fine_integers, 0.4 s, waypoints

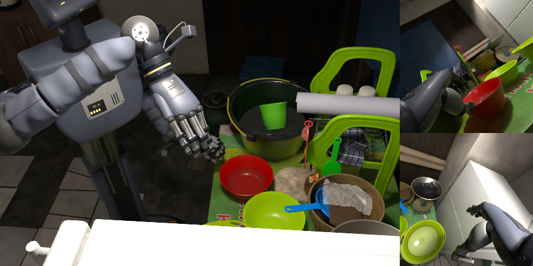R 524 37 1458, 0 0 -100, 100 0 0, 96, tips 15 -12 123, 21 106 124, 4 106 125, -13 107 122, -28 104 102. L 187 338 886, 71 33 -63, -57 -26 -78, 30, tips 15 -25 125, 21 -69 126, 4 -69 125, -12 -70 122, -28 -72 109. Camera 1044 -268 2016, -62 39 -68, 61 79 -10
52389,3711,145778,-22214,-22205,7,9600,1492,-1202,12307,2112,10563,12425,394,10632,12533,-1256,10667,12163,-2815,10435,10223,18732,33811,88612,-19496,12603,-5941,2958,1506,-2460,12455,2094,-6910,12569,412,-6927,12539,-1246,-6989,12168,-2797,-7188,10893

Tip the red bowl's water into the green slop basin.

52386,3701,145752,-22214,-22212,4,9600,1492,-1200,12307,2113,10562,12425,393,10631,12533,-1256,10666,12164,-2815,10434,10224,19472,34038,87089,-19506,12613,-5937,2956,1514,-2459,12459,2093,-6920,12571,412,-6925,12542,-1248,-6987,12172,-2790,-7177,10892
